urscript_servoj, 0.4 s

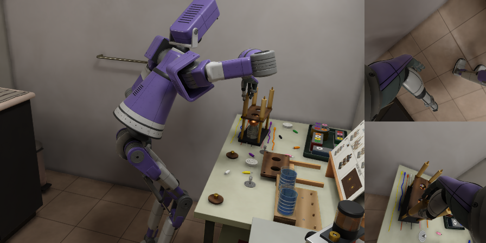R joints 149 55 -115 139 68 -59 65, 421 -106 1014, 0 -1 -100, 90 44 0, 33, tips 15 23 125, 23 70 125, 6 71 126, -10 40 65. L joints -4 24 13 63 44 -59 20, 17 366 485, -53 -61 -59, -30 -52 80, 96, tips 15 12 123, 21 -106 124, 4 -106 125, -13 -107 122. Torso joints 408. Base. Camera -553 -1482 1512, 38 85 -37, 92 -39 5
servoj([2.6029, 0.9664, -2.0083, 2.4192, 1.1933, -1.0242, 1.1388]) # right
rq_move(168) # right
set_thumb([0.015, 0.023, 0.125]) # right
set_index([0.023, 0.070, 0.125]) # right
set_middle([0.006, 0.071, 0.126]) # right
set_ring([-0.010, 0.040, 0.065]) # right
servoj([-0.0767, 0.4177, 0.2237, 1.0958, 0.7652, -1.0222, 0.3405]) # left
rq_move(0) # left
set_thumb([0.015, 0.012, 0.123]) # left
set_index([0.021, -0.106, 0.124]) # left
set_middle([0.004, -0.106, 0.125]) # left
set_ring([-0.013, -0.107, 0.122]) # left
set_torso([0.408])
set_base([0.000, 0.000, 0.0000])

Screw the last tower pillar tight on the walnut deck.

servoj([2.4895, 1.0501, -1.9324, 2.2019, 1.7733, -0.8176, -0.0409]) # right
set_thumb([0.014, 0.022, 0.125]) # right
set_index([0.023, 0.071, 0.126]) # right
set_middle([0.006, 0.070, 0.126]) # right
set_ring([-0.010, 0.040, 0.066]) # right
servoj([-0.0752, 0.4174, 0.2230, 1.0933, 0.7642, -1.0214, 0.3403]) # left
set_base([0.000, 0.000, 0.0001])
